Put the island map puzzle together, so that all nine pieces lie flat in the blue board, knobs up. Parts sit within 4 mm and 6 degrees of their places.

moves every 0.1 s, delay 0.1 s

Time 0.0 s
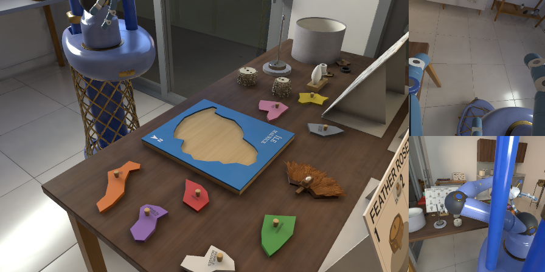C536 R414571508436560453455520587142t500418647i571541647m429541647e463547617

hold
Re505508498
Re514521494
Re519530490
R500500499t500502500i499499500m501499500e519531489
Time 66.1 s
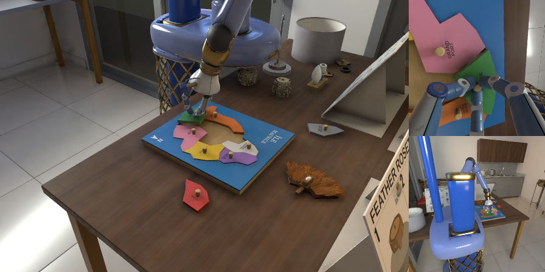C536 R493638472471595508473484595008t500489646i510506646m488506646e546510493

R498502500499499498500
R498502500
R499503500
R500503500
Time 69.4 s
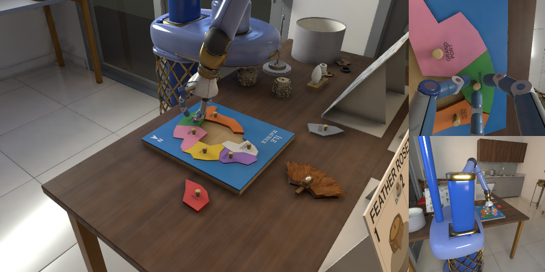C536 R492640472472596507471485594023t500480646i517509646m483510647e543510492

R504473501500498500500e504480518
R510469503500496499500
R519468505499493499500
R532469508499489498500
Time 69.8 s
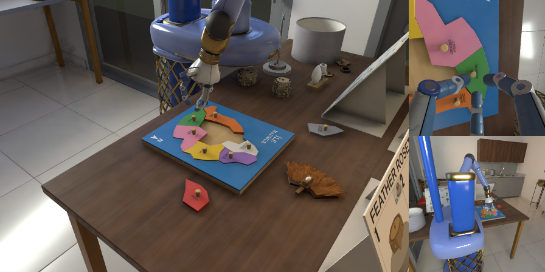C536 R494629472473596505468486594023t500480646i517509646m483510647e544501500

R542474510498485498500
R548482512498483497500
R552490513498481496500
R553496513498481496500
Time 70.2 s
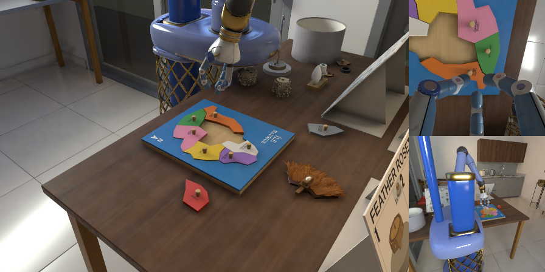C536 R508618475475597498452490587023t500480646i517509646m483510647e550490517

R553498513499481496500
R553499514499480496500
R553500514499480495500
R552500515499481495500
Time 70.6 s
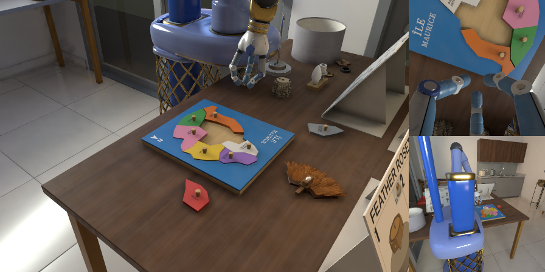C536 R533617481483598488426496568023t500480646i517509646m483510647e553485530

R553500515500480494500
R552500516500480494500
R551499516500480494500
R551499517501480494500
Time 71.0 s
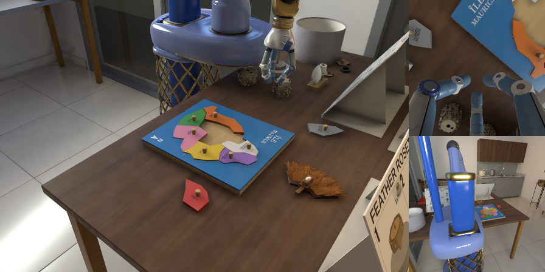C536 R556617487494598483410502543023t500480646i517509646m483510647e554484536

R551499518501480494500
R551499520501480494500
R550499522502479494500
R549499523502479494500
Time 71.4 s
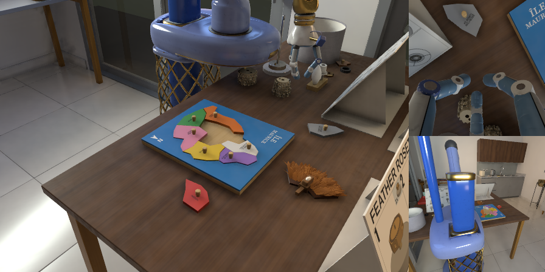C536 R578617495506599484401508515023t500480646i517509646m483510647e555483539

R549499525503479494500
R547499527503479495500e503504492
R546499529503479495500
R545499531504479495500
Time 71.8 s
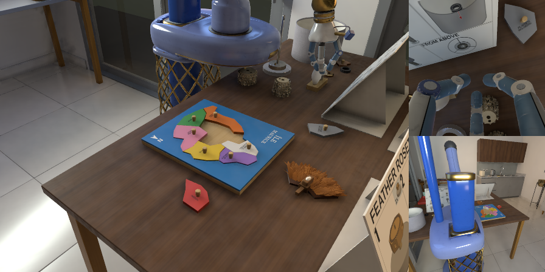C536 R599617506516598491402515484023t500480646i517510646m483510647e558485538

R543500533505479495500
R541500535505479495500
R539499538505479495500
R537499540505479496500
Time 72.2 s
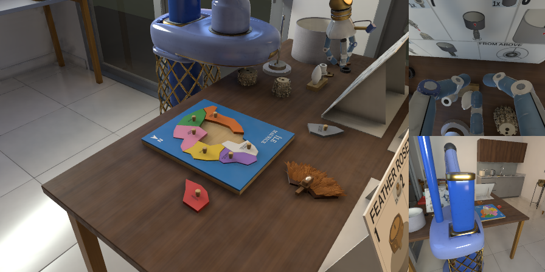C536 R617617520523597502413521456023t500480646i517510646m483510647e562487536

R535500542505480497500
R532500544505480497500
R529500546505481497500
R526500547505481497500
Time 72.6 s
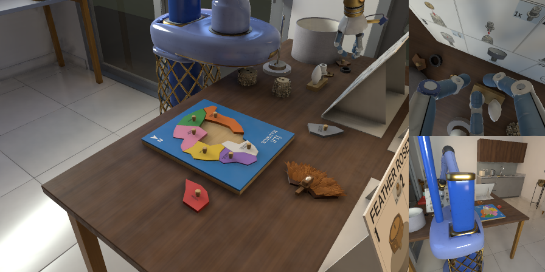C536 R632617539524596515431528434023t500480646i517510646m483510647e569491536

R523501548505482498500
R521503550505482499500
R518507550505483499500e522518501
R516512550505484499500
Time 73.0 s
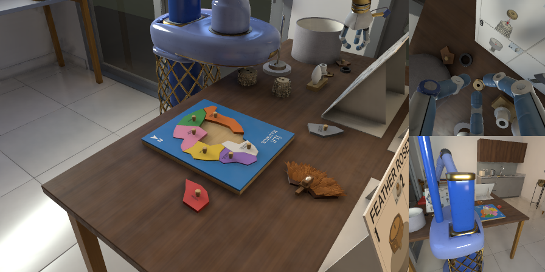C536 R642617560519594528452534419023t500480646i517510646m483510647e577497538

R513518546505486499500
R510525542504488500500
R507529533503491500500
R504530520502494499500
